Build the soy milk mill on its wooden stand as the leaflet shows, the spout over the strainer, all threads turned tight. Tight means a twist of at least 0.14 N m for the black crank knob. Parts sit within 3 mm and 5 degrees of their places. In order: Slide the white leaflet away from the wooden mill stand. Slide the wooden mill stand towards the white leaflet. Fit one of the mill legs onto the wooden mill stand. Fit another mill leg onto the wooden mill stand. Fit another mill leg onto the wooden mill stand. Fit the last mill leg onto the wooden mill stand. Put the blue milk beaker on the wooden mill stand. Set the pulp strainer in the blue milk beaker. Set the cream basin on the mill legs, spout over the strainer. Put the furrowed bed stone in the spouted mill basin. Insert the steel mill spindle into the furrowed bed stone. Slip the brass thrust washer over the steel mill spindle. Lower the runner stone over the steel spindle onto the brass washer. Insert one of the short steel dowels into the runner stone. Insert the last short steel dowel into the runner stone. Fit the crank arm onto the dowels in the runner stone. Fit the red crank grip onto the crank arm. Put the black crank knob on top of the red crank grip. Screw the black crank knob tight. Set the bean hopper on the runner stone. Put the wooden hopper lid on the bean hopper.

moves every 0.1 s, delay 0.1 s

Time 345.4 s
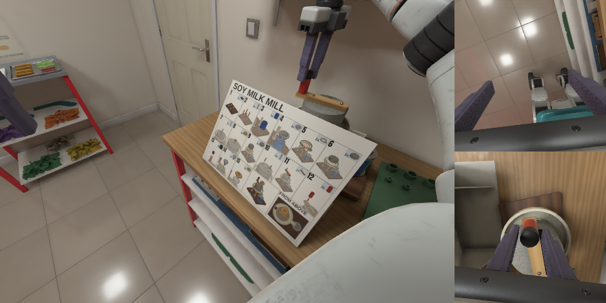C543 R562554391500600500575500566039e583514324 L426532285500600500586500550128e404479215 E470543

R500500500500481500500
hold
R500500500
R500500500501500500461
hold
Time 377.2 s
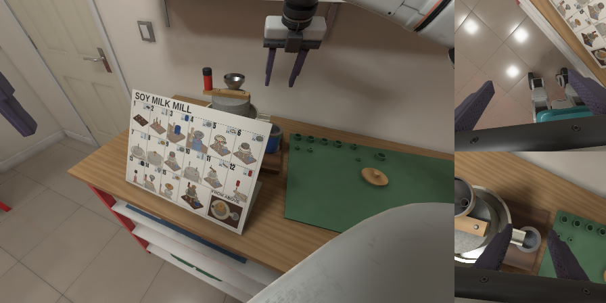C543 R545559384505593535599500486060e599516316 L426532285500600500586500550128e404480215 E470543

R546525478499508500500
R545524479499509500493
R545524478499509499500
R546524478499509499492
R546524478499509500500
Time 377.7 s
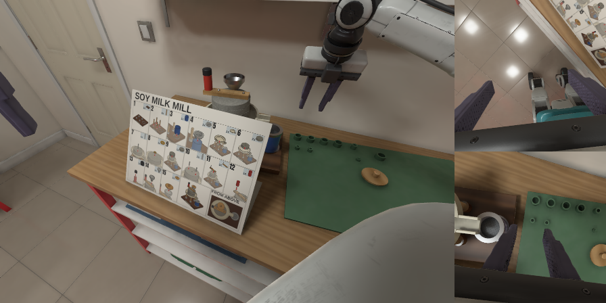C543 R570572372510594533595500470037e617531303 L426532285500600500586500550128e404480215 E470543

R546524479499509500500
R545524479499508499500e518531468
R545524478500508499500e516533465
R545524478500509500500e513533463
R546524478499509500500
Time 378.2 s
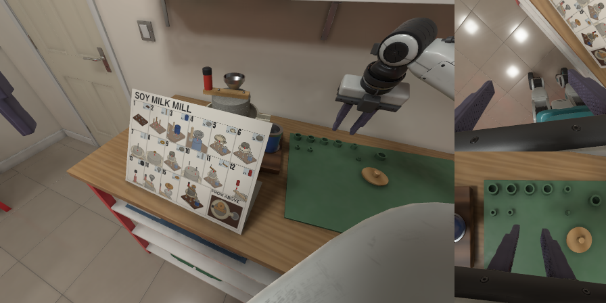C543 R595585361515594531589501455037e627549283 L426532285500600500586500550128e404479215 E470543

R546524478499509500500
R545524479500509499500
R544525479500509499500e502521464
R541525480500508499500e499519468
R531524485500506500500
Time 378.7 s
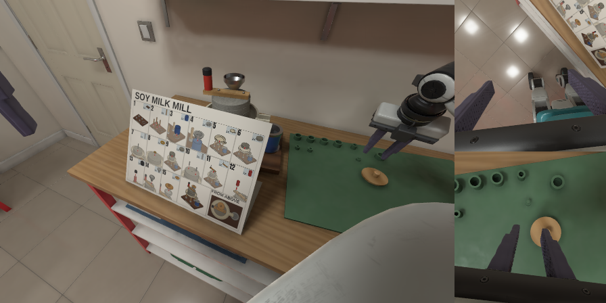C543 R619599349520594528581500441037e629561264 L426532285500600500586500550128e404480215 E470543

R520521490500504500500
R510513495
hold
hold
hold
hold
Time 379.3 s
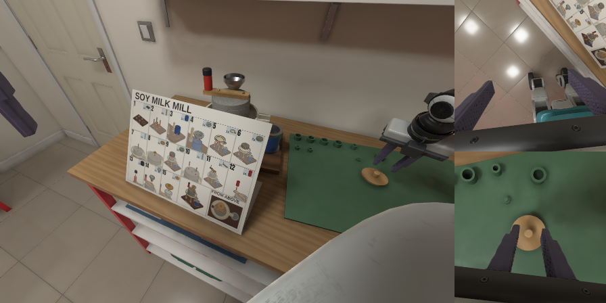C543 R625605347521594527579500438037e629563258 L426532285500600500586500550128e404480215 E470543

R499508501
R499517501
R500519500e499503497
R500518500e498505498
R500516501500500500500e499503498
